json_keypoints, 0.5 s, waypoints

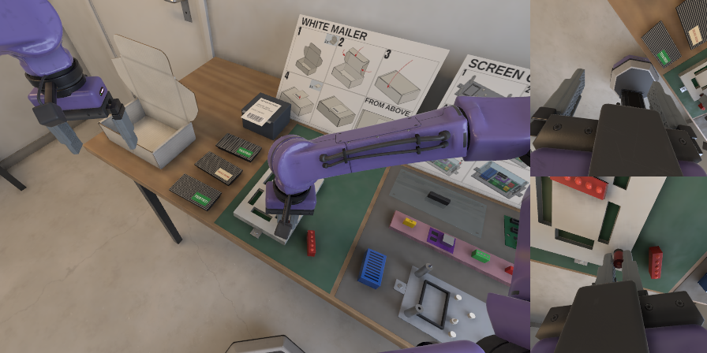R 397 -92 871, 0 0 -100, -16 -99 0, 15. L 515 254 1048, 0 0 -100, 0 -100 0, 94. Base. Camera 125 -9 1396, 61 -8 -79, -12 -99 0
{"right": {"points": [397.0, -92.1, 990.5, 400.2, -74.9, 870.5, 394.7, -109.1, 870.5]}, "left": {"points": [514.8, 253.7, 1168.2, 514.8, 196.7, 1048.3, 514.8, 310.7, 1048.2]}, "base": [0.0, 0.0, 0.000]}

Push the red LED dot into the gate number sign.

{"right": {"points": [397.3, -91.9, 981.1, 399.2, -82.0, 861.1, 396.1, -101.7, 861.1]}, "left": {"points": [514.8, 253.6, 1168.2, 514.8, 196.6, 1048.2, 514.8, 310.6, 1048.2]}, "base": [0.3, 0.0, -0.001]}
